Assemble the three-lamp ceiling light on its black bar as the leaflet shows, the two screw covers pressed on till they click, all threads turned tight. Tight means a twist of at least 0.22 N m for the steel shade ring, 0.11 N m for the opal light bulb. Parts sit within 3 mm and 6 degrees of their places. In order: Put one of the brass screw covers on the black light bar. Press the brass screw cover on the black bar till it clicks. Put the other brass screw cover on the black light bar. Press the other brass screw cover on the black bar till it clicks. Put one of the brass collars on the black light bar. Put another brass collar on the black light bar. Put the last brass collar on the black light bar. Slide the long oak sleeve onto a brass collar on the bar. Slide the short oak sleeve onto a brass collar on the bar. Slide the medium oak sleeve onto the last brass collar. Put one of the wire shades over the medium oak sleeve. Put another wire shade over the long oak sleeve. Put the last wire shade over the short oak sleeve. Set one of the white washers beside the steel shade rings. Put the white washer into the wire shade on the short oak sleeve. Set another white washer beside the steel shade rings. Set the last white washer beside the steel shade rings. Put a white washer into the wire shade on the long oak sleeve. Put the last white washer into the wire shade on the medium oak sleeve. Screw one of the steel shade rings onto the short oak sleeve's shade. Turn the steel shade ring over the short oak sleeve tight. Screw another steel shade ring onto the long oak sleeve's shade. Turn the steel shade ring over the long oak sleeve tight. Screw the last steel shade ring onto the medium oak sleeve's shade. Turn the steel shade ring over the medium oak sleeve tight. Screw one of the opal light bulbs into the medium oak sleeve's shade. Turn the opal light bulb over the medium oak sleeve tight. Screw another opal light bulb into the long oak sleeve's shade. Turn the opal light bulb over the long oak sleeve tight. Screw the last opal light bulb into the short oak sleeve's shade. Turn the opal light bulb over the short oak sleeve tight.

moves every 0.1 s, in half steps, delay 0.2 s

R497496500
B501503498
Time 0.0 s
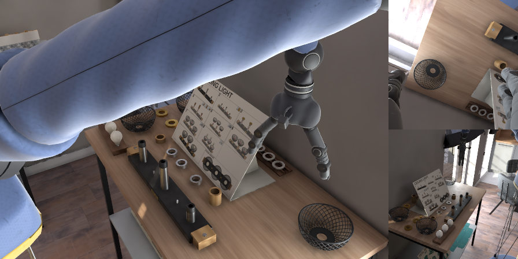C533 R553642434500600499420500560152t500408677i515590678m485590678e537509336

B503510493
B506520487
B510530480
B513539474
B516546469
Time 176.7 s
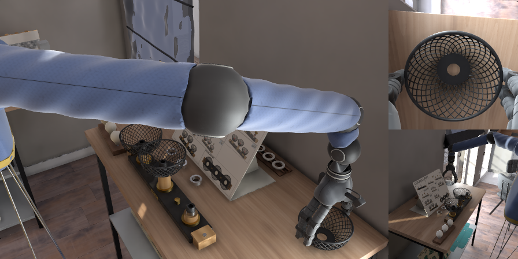C533 R589707439500600500414500448144t500415677i515582678m485582678e502574387

Rt500507503i500496502m500496502
Rt500511504i500492502m500494502
Rm500493502
Rm500492501
Rt500510502
hold
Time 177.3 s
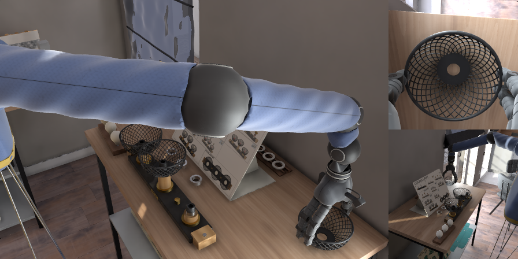C533 R589707439500600500414500448142t500417677i515582679m485581678e502574387

Rm500493502
hold
hold
R496494501
R494494500
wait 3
R496478501
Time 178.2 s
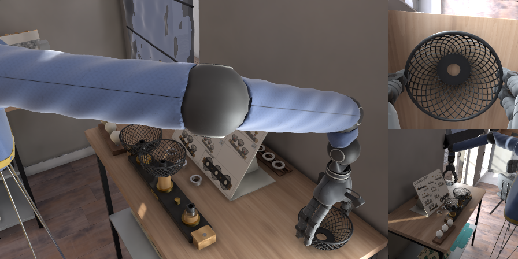C533 R588707439500600500414500448142t500417677i515582678m485582678e502573386

R489458502
R469442503
R447436506
R427440507e483468456
R414450511
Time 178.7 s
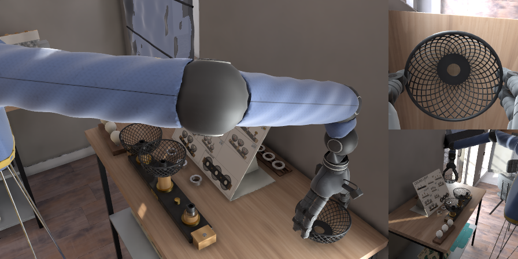C533 R582696440501600500414501448142t500417677i515582678m485582678e500567378

R404460511
R400466513
R398472514
R397476512
R398476514e484494469
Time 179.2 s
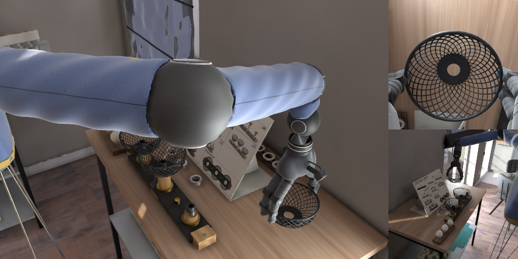C533 R554685443502600500414501448142t500417677i515582678m485582678e493562362

R397474512e484490472
R395476514
R395478514
R395478514
R398482514
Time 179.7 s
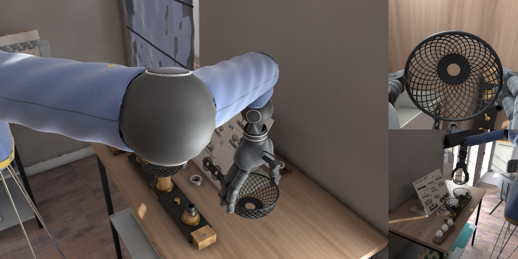C533 R527679446502600500414501448142t500417677i515582678m485582678e487560352

R397490515e492498488
R395496516
R402506518
R414518516
R435522514
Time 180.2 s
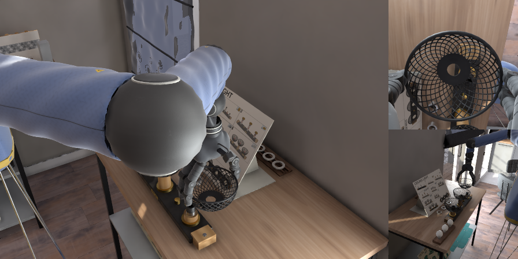C533 R502678450501600500414501448142t500417677i515582678m485582678e485561349

R457522508500500503500
R477512504
hold
R496496501
hold
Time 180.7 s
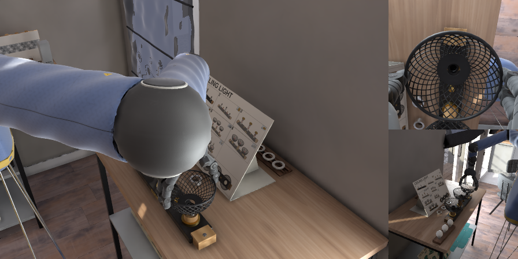C533 R493683452500600500414500448142t500417677i515582678m485582678e487563351

hold
hold
R498498501
R500498503
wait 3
R497504500
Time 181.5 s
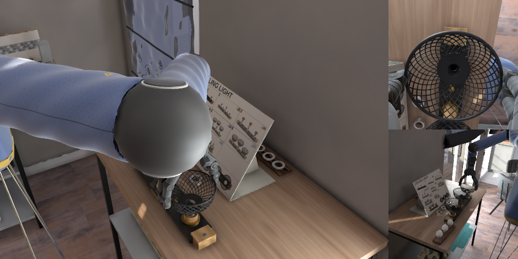C533 R493683452500600500414500448142t500417677i515582678m485582678e487563351

R497512500
R497514500
R498514501
R497520503e502506499
R496526501e503506503
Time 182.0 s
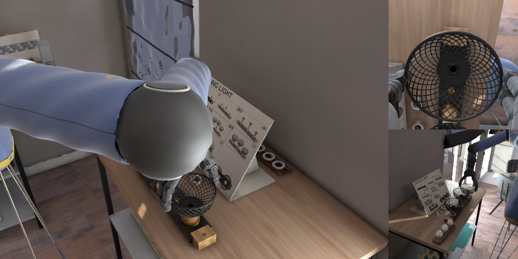C533 R493687452500600500414500448142t500417677i515582678m485582678e487565352

R497526500
R497520500
R497508500
Rt500508502i500492502m500491502
hold
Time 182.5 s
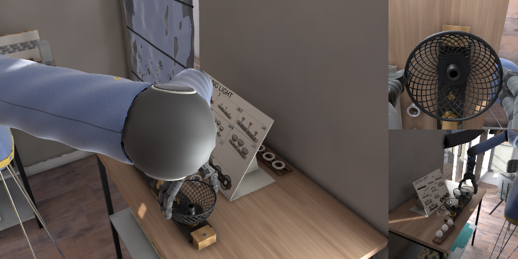C533 R493693452500600500414500448142t500417677i515582678m485582678e488566354

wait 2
Rt500506502i500495502m500495502
Rt500500502i500500502m500500502
Rt500496501i500505501m500506501
Ri500502501m500503501
Rt500494499i500505499m500504499
Ri500505499m500504499
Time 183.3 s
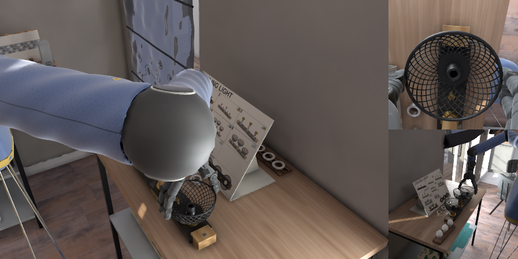C533 R493693452500600500414500448151t500413678i515586679m485586679e488566353

Rt500496499
hold
R496492501
R497472500
R501448502
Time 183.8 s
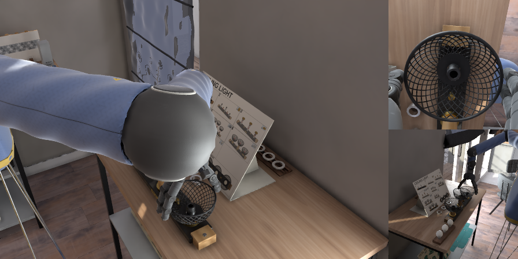C533 R493693452500600500414500448152t500408677i515591678m485590678e488566353

R517436501
R535440501t500504500i500495500m500496500
R556456504t500512500i500488500m500488500e498480501
R571476505e504486507
R575492507500506500500t500510499i500490499m500490499e507496515
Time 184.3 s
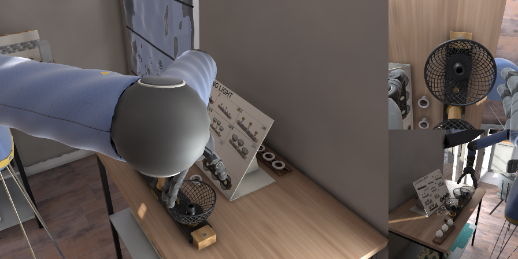C533 R501679452500600500414500448150t500412677i515585679m485585679e486561351

R572500507500514500500t500508499i500490499m500490499
R569504506499524498500t500507500i500489500m500489500
R568508505500534497500t500506500i500488500m500488500
R566510506500538497500t500506500i500488500m500488500
R566510506502538499500t500507500i500488500m500488500e512504524
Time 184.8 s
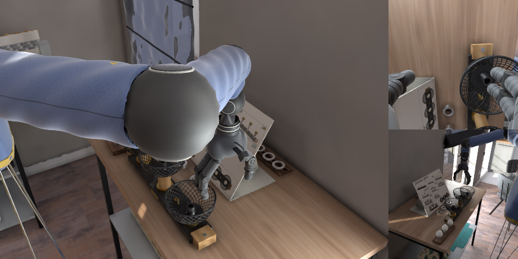C533 R522680454499600500407499464119t500426677i515568678m485568678e490561357

R566512512502538499500t500508500i500488500m500488500
R566512515500538497500t500508500i500488500m500488500
R563516517500538497500t500509500i500488499m500488498
R561518521502538499500t500509500i500488493m500488493
R561518524502538499500t500510500i500488488m500488488
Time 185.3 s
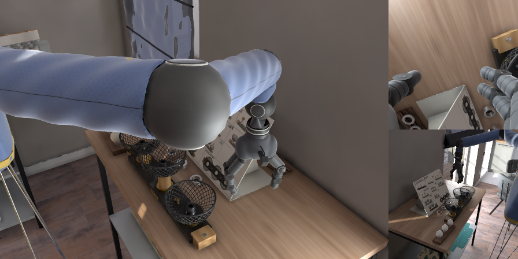C533 R541685457499600501400499500090t500437677i515550678m485550678e494563366

R559518528500538497500t500510500i500487484m500487484e521512548
R554522532500538497500t500510499i500490488m500490488
R551522538500538497500t500512491i500497493m500497493
R548524540500538497500t500512486i500498497m500498498
R548526540500538497500t500512484
